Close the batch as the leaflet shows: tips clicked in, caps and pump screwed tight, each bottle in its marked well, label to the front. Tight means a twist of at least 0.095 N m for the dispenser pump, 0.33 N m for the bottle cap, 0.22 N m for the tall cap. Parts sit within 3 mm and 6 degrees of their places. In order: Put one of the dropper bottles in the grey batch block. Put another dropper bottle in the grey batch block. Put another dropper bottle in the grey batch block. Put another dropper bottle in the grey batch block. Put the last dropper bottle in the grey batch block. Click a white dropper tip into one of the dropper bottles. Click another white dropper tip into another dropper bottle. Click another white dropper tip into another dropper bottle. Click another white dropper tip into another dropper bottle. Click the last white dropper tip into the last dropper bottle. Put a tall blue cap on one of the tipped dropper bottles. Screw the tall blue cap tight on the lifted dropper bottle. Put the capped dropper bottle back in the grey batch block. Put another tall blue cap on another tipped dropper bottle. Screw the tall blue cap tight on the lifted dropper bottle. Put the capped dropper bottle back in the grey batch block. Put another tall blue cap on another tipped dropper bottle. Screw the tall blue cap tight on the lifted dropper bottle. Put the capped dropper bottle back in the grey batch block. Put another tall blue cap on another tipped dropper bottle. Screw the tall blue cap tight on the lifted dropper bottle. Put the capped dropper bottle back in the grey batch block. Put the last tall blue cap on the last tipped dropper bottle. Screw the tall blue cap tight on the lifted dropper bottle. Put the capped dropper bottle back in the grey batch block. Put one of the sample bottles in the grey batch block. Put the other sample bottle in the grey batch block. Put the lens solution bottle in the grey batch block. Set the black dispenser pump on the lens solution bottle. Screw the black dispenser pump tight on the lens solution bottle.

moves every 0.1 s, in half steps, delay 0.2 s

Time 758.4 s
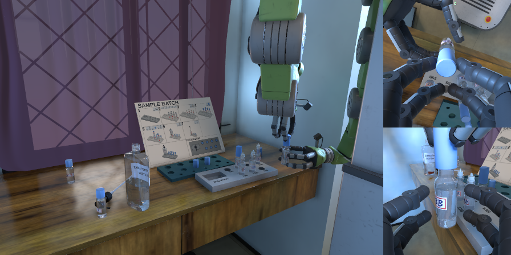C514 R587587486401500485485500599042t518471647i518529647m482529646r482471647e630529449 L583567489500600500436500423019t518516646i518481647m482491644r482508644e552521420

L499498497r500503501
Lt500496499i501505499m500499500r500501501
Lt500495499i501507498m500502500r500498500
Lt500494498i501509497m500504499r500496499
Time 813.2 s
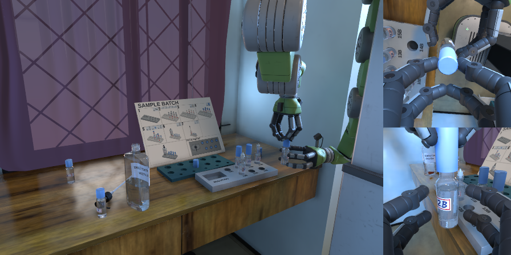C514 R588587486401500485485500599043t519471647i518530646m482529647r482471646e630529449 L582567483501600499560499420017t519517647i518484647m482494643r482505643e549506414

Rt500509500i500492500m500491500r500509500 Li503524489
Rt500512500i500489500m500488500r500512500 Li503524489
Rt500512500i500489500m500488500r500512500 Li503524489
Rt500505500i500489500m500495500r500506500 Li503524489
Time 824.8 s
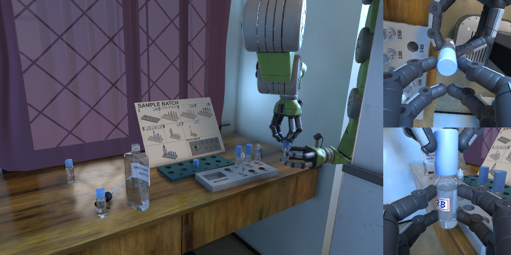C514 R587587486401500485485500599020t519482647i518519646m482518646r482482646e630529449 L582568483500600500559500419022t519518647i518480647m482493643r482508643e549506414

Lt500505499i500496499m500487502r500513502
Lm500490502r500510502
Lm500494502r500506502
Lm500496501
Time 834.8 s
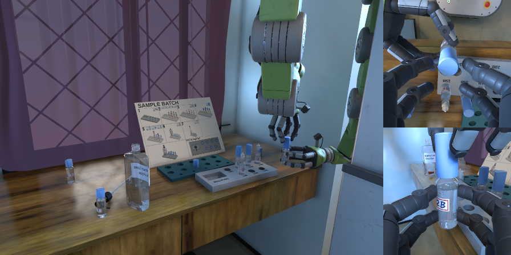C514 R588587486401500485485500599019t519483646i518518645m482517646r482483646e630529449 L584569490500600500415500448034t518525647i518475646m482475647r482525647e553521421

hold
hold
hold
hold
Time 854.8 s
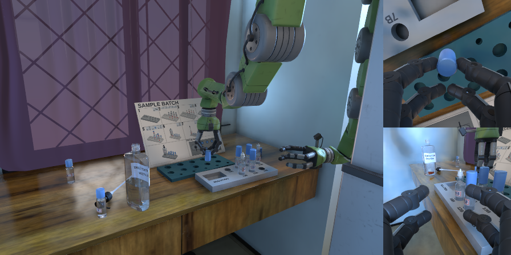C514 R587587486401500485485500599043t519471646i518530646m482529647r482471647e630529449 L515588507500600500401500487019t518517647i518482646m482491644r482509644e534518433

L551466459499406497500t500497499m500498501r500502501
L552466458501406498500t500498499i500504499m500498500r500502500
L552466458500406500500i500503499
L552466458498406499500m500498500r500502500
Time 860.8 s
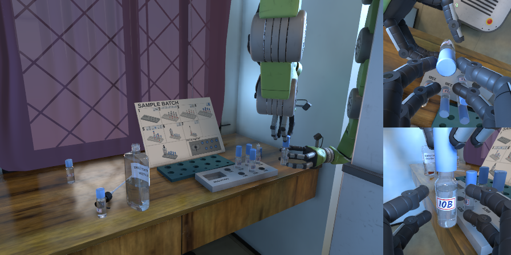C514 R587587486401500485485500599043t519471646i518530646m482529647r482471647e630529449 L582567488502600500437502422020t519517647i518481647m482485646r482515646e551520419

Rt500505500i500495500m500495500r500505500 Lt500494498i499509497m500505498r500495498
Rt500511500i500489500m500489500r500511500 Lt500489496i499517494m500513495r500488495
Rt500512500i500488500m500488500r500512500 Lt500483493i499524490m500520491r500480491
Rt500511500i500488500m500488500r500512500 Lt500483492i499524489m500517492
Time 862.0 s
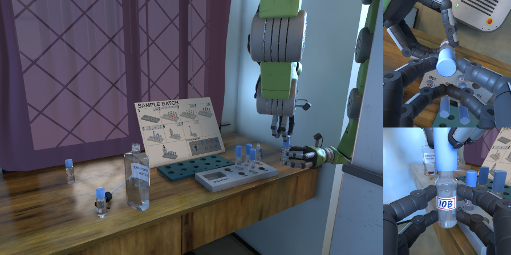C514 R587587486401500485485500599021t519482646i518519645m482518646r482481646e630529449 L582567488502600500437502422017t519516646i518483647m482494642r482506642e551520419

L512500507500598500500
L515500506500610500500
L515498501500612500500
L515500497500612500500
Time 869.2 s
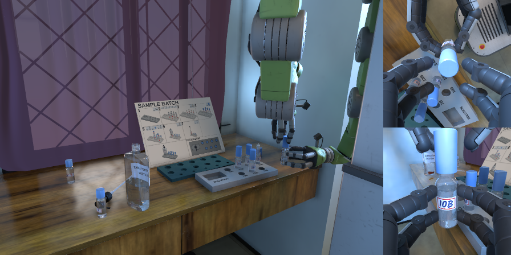C514 R587587486401500485485500599021t519482646i518519646m482519646r482482646e630529449 L581568486502600502496502400034t518525647i518475647m482475646r482525646e550523417

hold
Rt500523488i500468484m500467483r500532483 L497498496499498502500t500493499i500507499m500505500r500495500
Rt500532481i500457472m500456471r500543471 L496498495498498504500t500488499i500513499m500510500r500490500
Rt500533480i500456471m500455470r500544470 L496498495498498504500t500488500m500511501r500489501
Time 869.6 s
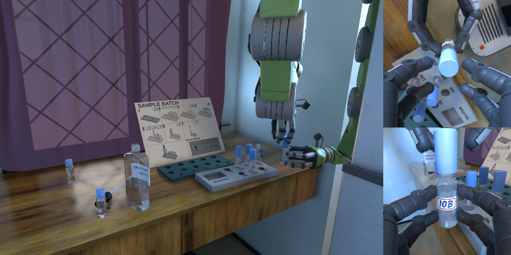C514 R588587486401500485485500599021t519482646i518519646m482519646r482482646e630529449 L581568486502600502497502400034t518525647i518475647m482475646r482525646e550523417

Lt500497499i500505498m500504499r500496499
Rt500532481 L499500502500524500500t500485492i500523489m500520490r500480490
Rm500455470 L502500508500570500500t500473483i500539475m500534477r500466477
L504498514500604500500t500468480i500544469m500537473r500463473
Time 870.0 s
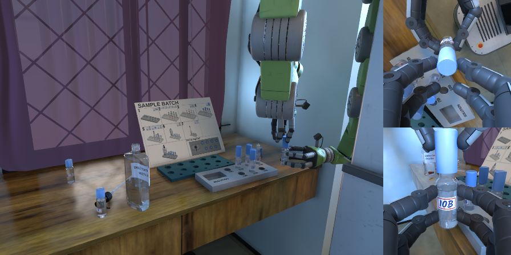C514 R588587486401500485485500599019t519483645i518518645m482518646r482483645e630529450 L581568486500600500498500400020t518518648i518481647m482485647r482515647e550522417

L509498514500616500500t500467480i500546468m500532478r500468478
L512498511500618500500t500467480m500531479r500469479
Re500502500 L516498509500618500500e506482510
L516498504501616498500m500531478r500469478e507482508
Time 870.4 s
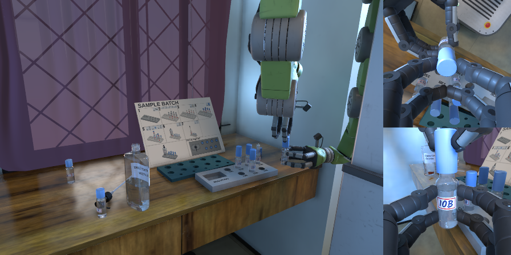C514 R587587486401500485485500599019t519483645i518518645m482518646r482483645e630529449 L582568489500600500439500421016t518516645i518483645m482495640r482505640e551521419

Re501500503 L518498501501618498500e506484506
L517498498500618500500
L517498493500616500500
L515498490500616500500
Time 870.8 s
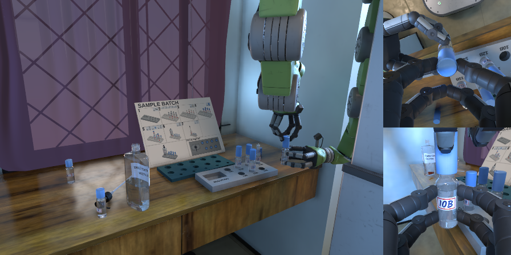C514 R588587486401499485485500599019t519483645i518518645m482518646r482483645e630529450 L585568490501600500400501494016t518515645i518483645m482495641r482505641e553517421

L514498487500618500500
L511498483500618500500
L508498481500616500500
L504498480500616500500
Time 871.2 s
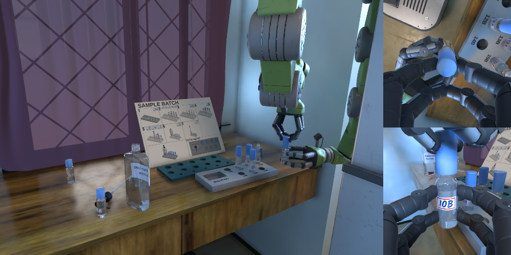C514 R588587486401499485485500599019t519483645i518518645m482518646r482483645e630529450 L589568489500600499429501571016t518515645i518483645m482495641r482505641e554515421

L502498479500616500500
L498498478500618500500
L493498480500618500500
L489498483500618500500
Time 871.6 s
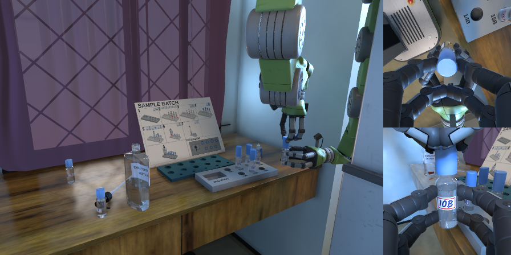C514 R588587486401500485485500599019t519483645i518518645m482518646r482483645e630529449 L590568486500600499506501600016t518515645i518483645m482495641r482505641e553514419

L486498483500616500500
L484498487500616500500
L482498491500616500500
Rm500455469r500543472e500502500 L480498494500618500500e491480491
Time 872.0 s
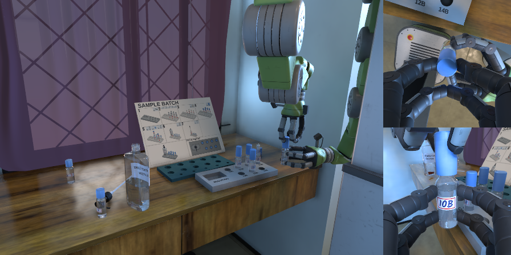C514 R587587486401500485485500599019t519483645i518518645m482518646r482483645e630529449 L588569482500600500579500561016t518515645i518483645m482495641r482505641e551512415

L480498499502618501500e493480492
Re501500503 L481498501502616501500e496482495
L483498507502616501500
L487498507502592501500t500483492i500527487m500517490r500483490
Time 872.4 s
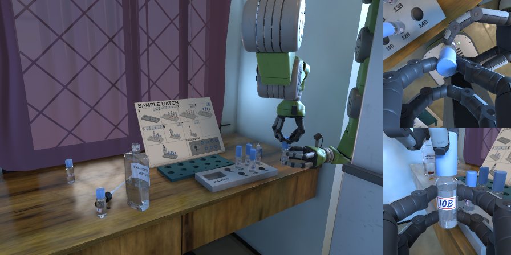C514 R587587486401500485485500599019t519483645i518518645m482518646r482483645e630529449 L585569481500600500598500482016t518515645i518483646m482495641r482505641e549508413

L494498503500548500500t500499500i500501500m500501500r500499500
Lt500501500i500499500m500499500r500501500
Lt500501500i500499500m500499500r500501500
Lt500501499i500499499m500499499r500501499
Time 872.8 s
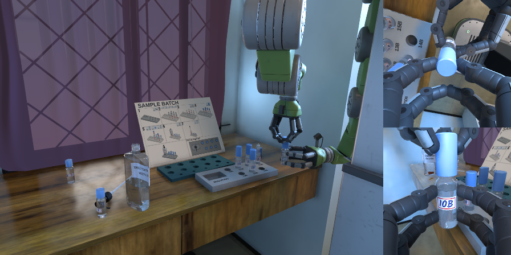C514 R587587486401500485485500599019t519483645i518518645m482518645r482483645e630529449 L582569483500600500569500428018t518516645i518482646m482495641r482506641e549506413

Lt500502500i500498500m500498500r500502500
Lt500507500i500494500m500489502r500511502
Lt500507501m500486504r500513504
Lt500505501i500497500m500487504r500513504
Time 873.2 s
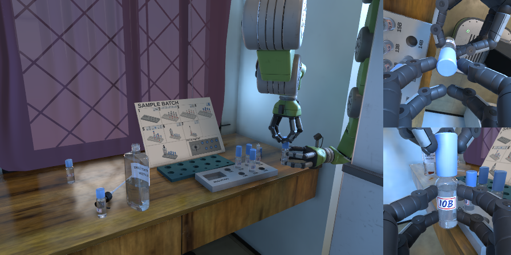C514 R588587486401500485485500599019t519483645i518518645m482518646r482483645e630529450 L582569483500600500569500427023t518519645i518480646m482492641r482508641e549506413

Lt500501501i500499500m500491503r500509503
Lm500495502
Lm500497501r500503501
L503500495502474501500
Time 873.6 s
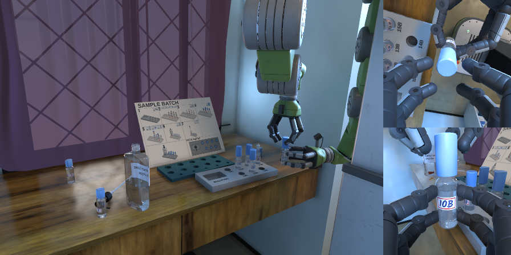C514 R587587486401500485485500599019t519483645i518518645m482518646r482483645e630529450 L582569483500600500569500427034t518525646i518475646m482479645r482521645e549506413

L508500489502430501500m500499500
L517498486500396500500m500499500r500501500
L520498488500384500500
L523500492500382500500
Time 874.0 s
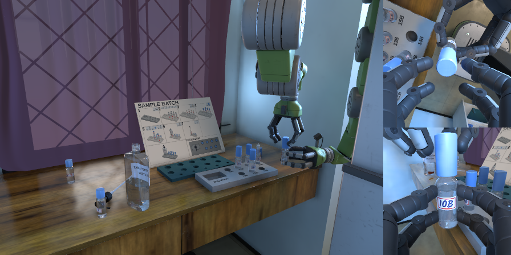C514 R587587486401500485485500599019t519483645i518518645m482518646r482483645e630529450 L583569482500600501583501444034t518525647i518475646m482476646r482524646e549507412

L522500496500382500500
L521498502500384500500
L520498506500384500500
L518498509501382498500
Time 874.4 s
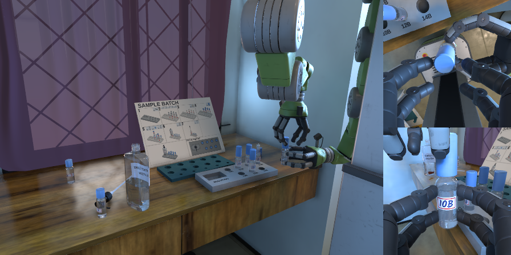C514 R588587486401500485485500599019t519483645i518518645m482518646r482483645e630529450 L587569481499600500597501525034t518525647i518475646m482475646r482525646e550510413

L515500515501382498500
L511500517500384500500
L506498519500384500500
L501498519500382500500
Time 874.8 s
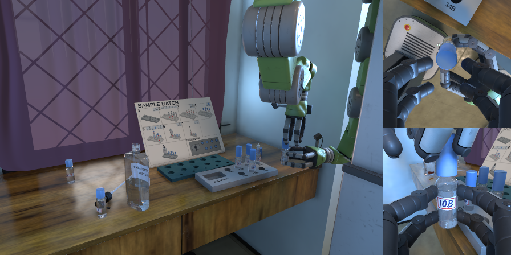C514 R588587486401500485485500599019t519483645i518518645m482518646r482483645e630529450 L591569483500600500545500589034t518525647i518475646m482475646r482525646e553513417

L497498519500382500500
L492500519500384500500
L488500518500384500500
L485498515502382501500
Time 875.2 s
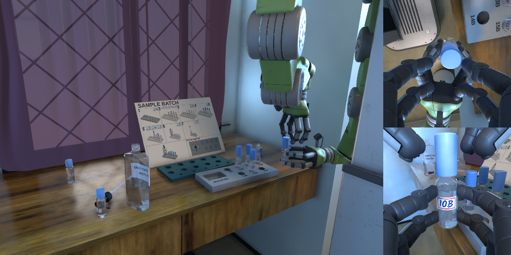C514 R588587486401500485485500599019t519483645i518518645m482518646r482483645e630529450 L592569487500600499463501593034t518525647i518475646m482475646r482525646e554514421

L481498510502382501500
L478498507501384498500
L478498502501384498500
L477500497500384500500t501500500
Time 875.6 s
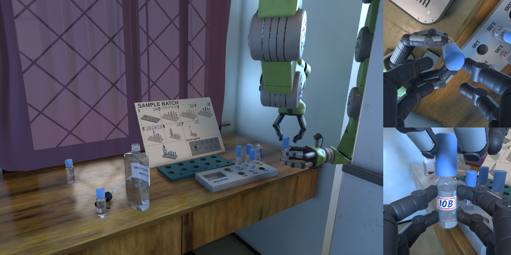C514 R588587486401500485485500599019t519483645i518518645m482518646r482483645e630529450 L589569491500600500406500534034t518525647i518475646m482475646r482525646e554516423

L477500492500382500500
L480500487500382500500
Rm500454468r500543473 L482498483500382500500
L485498481500384500500
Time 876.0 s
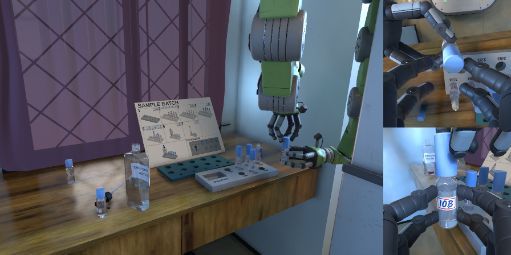C514 R588587486401500485485500599019t519483645i518518645m482518646r482483645e630529450 L584569491501600500412501452034t519525647i518475646m482475646r482525646e553519422

L489498478500384500500
L492500482500408500500
L495500488500454500500
hold
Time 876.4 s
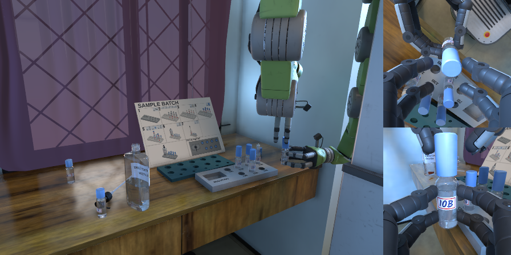C514 R588587486401500485485500599019t519483645i518518645m482518645r482483645e630529450 L581569488500600501478501403034t519525647i518475646m482475646r482525646e551521418

hold
L501500498500500500500
hold
hold
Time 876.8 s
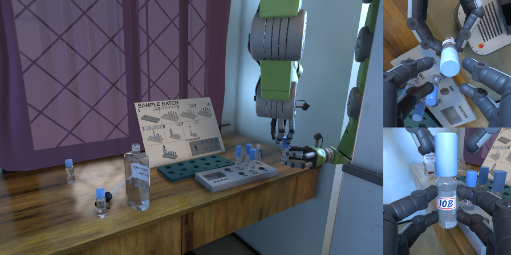C514 R588587486401500485485500599019t519483645i518518645m482518645r482483645e630529450 L581569487500600501498501400034t519525647i518475646m482475646r482525646e550522417

L496498495499500502500t500494500i500505500m500505500r500495500
L495498493t500489500i500510500m500511500r500489500
Lt500488500i500511500m500512500r500489500
L499498497500506500500t500497499i500504499m500505499r500496499
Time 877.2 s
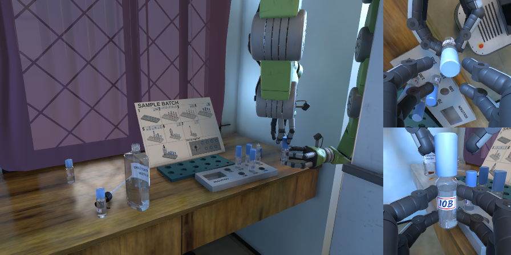C514 R588587486401500485485500599019t519483645i518518645m482518645r482483645e630529450 L581569487500600500498500400032t519524647i518476646m482476646r482524646e550522417

L502498505500544500500t499485492i500522490m500520490r500480490
L503500511500586500500t499471481i500541473m500537474r500463474
L506500514500608500500t500462474i500549461m500543464r500456464
L509498514500610500500t500464476m500535472r500465472
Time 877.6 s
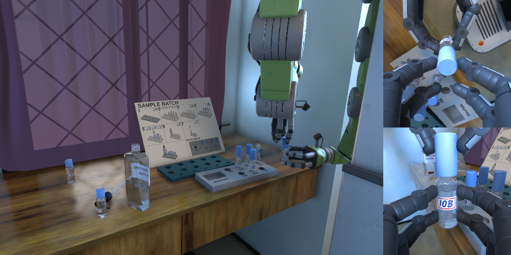C514 R587587486401500485485500599019t519483645i518518645m482518645r482483645e630529450 L581569486499600500486500401020t519517647i518482646m482488645r482513645e550522418

L512496511500612500500t500462475i500551461m500536471r500463471
L514498508500612500500
L516498504500612500500
L516498500500612500500
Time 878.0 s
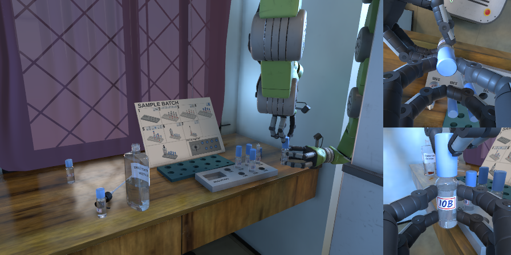C514 R587587486401500485485500599019t519483645i518518645m482518645r482483645e630529449 L582569490499600500420499440016t518515645i518483645m482496640r482505640e552520420

Re500502500 L516498495500612500500e504482502
L517498493500612500500
L515498490500610500500
L514496487500610500500
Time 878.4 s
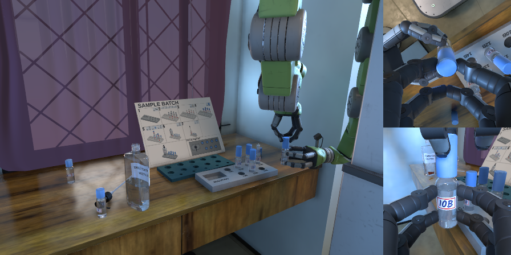C514 R587587486401499485485500599019t519483645i518518645m482518645r482483645e630529449 L586569490500600500401500517016t518515645i518483645m482495640r482504640e553517421

L510498485500612500500
L507498483500612500500
L503498481500612500500
L501498480500612500500
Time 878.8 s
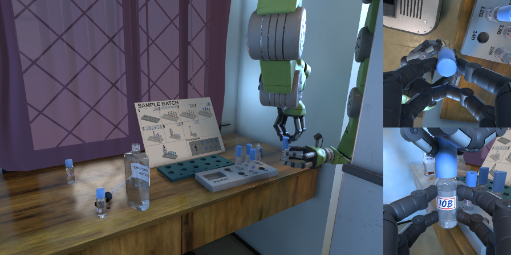C514 R588587486401499485485500599019t519483645i518518645m482518645r482483645e630529449 L589569489500600500443500582016t518515645i518483645m482495640r482504640e553515420

L500498479500612500500
L495498479499612502500
L492498482500612500500
L490498485500604500500
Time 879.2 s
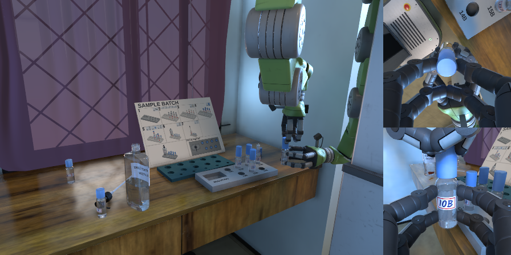C514 R587587486401500485485500599019t519483645i518518645m482518645r482483645e630529449 L590569485501600500521500598016t518515645i518483645m482495640r482504640e552514418

L491498491500566500500
L494498494t500463476i499551460m500537471
L497498496502504501500
hold
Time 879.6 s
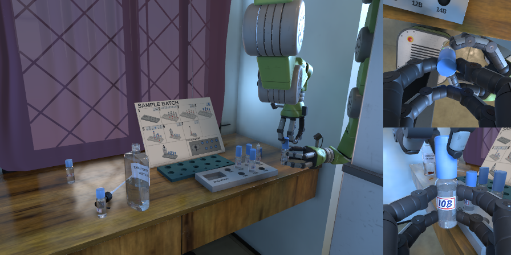C514 R587587486401500485485500599019t519483645i518518645m482517645r482482645e630529449 L588569482501600500578500563016t518515645i518483645m482495640r482504640e551512415

hold
L492498493499542502500
L489498492499578502500
L490498493500562500500t500463476i499551460m500537470
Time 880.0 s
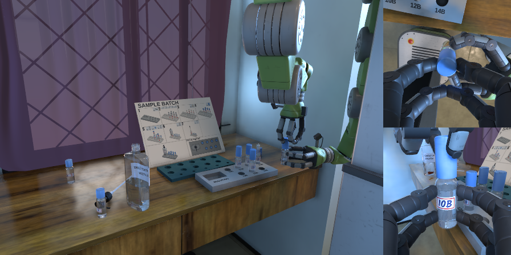C514 R587587486401500485485500599019t519483645i518518645m482517645r482482645e630529449 L588570482501600500579499562016t518515645i518483645m482495641r482504640e551512415

Ri500459475m500458472r500546470 L494498494502526501500i499551460
Li499551460
Ri500460477m500459474
L497498496499508502500
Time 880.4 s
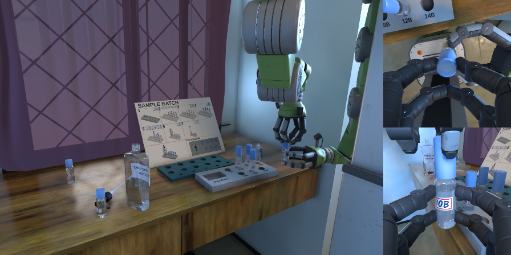C514 R587587486401500486486500599018t519481646i518516644m482515643r482481646e630529449 L587569481501600500596499528016t520515645i518483645m482495641r482504640e550511413

L493498496499542502500
L487498495500574500500
L488498496500560500500
hold
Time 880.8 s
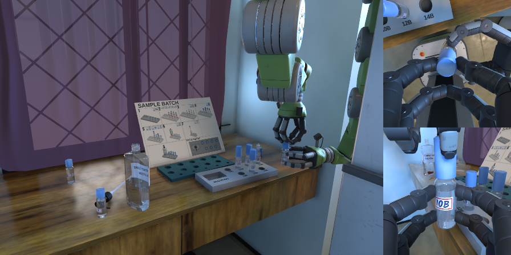C514 R587587486401500486486500599019t519482646i518516644m482515643r482481646e630529449 L586570481500600500599500516016t520515645i518483645m482495641r482504640e550511413

Rt499535479i500461478m500461476r500547468 L496498498502506501500
hold
hold
L496498498501518503500
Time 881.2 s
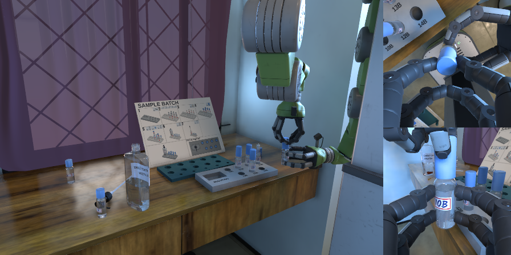C514 R587587486401500486486500599018t519481646i518515643m482514642r482480647e630529449 L585569481501600499600499491016t521515645i518483645m482495641r482504640e549510413

Ri500462478m500461477r500548467 L494498499501532503500
L494498499500526500500
hold
Ri500463479m500462478r500548466
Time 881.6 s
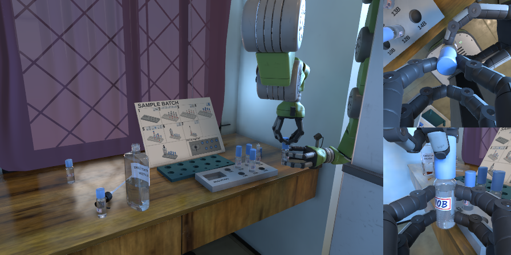C514 R587587486401500487487500599018t518481646i518515643m482514642r482480647e630529448 L584570481500600500598500481016t522515645i518483645m482495641r482504640e549509413

hold
L499498497502498501500t496465479i501549463m500535474r500466474
L504498497502472501500t496470484i501543471m500529481r500472481
L508498498502450501500t496475488i502537478m500523487r500478487
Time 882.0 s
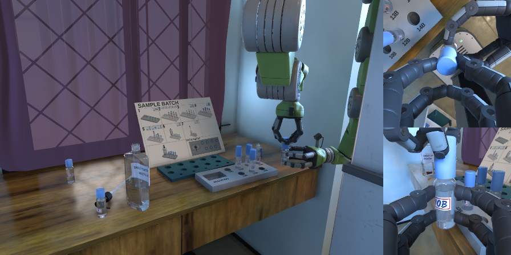C514 R587587486401500487487500599018t518481646i518515643m482514642r482480647e630529448 L584569481501600499597499477016t522515645i518484645m482495641r482504640e549509413

L506498497500460500500t496478491i502533482m500519490r500481490
Rt501535478m500462479r500548465 Lt498480492i502530484m500516491r500484492
Lt498481492i502528486m500515492r500486493
Lt499482492i502526487m500513493r500487493
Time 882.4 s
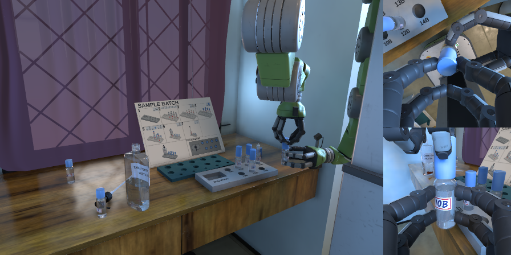C514 R587587486401500486486500599018t518481646i518515643m482515643r482480647e630529449 L585569481501600500600499502017t520516646i518483645m482495642r482505641e549510413

Rt500533480i500465482m500464481r500545469 Lt499487494i502520491m500510495r500490495
Rt500529484i500471487m500470486r500539476 Lt500495499i501507498m500503499r500496499
Rt500525487i500475490m500474490r500535480 Lt500501500i500499500m500499500r500501500
Rt500523489i500477491m500476491r500532482 Li500499500
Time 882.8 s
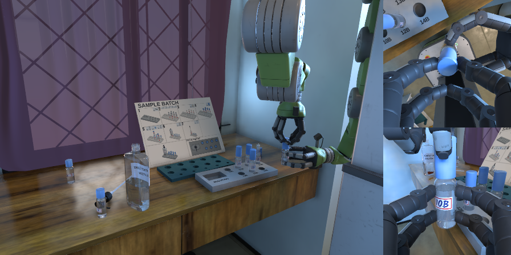C514 R587587486401500486486500599018t519481646i518516644m482515643r482481647e630529449 L585569481501600500600499503017t520517646i518483645m482495642r482505642e549510413

Rt500520490i500477491m500477491r500529485 Lt499501500i500498500m500499500r500502500
Rt500517492i500477490r500526487 Lt500502500i500498500m500498500r500502500
Rt500515493i500477490m500476489r500523489 Lt500506500i500495500m500492501r500508501
Rt500514494i500478491m500476490r500522490 Lt499506500i500492500m500487503r500513503
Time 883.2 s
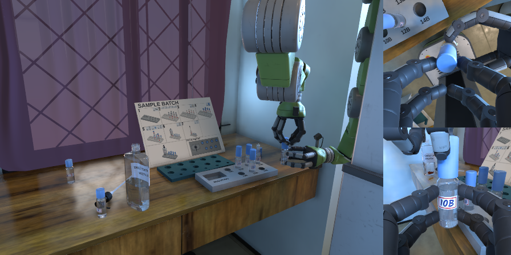C514 R588587486401500485485500599019t519485644i518520647m482520647r482483645e630529449 L585569481501600500600499503021t520518646i518481646m482493642r482507642e549510413

Ri500477490m500477490 Lm500487503r500513503
Rt500513495i500478491r500521491 Li500497500m500490503r500510503
Li500501500m500494501r500506501
Rr500520491 Lm500496501r500504501
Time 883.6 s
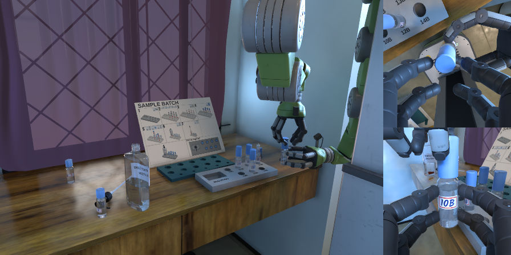C514 R588587486401500485485500599019t519484644i518520647m482520647r482483645e630529449 L585569481501600500600499502034t519524647i518474646m482482645r482518645e549510413

Ri500479491e500502500 L501498498502494501500e502492501
L505498498500466500500
L509500496500440500500
L506500497500452500500
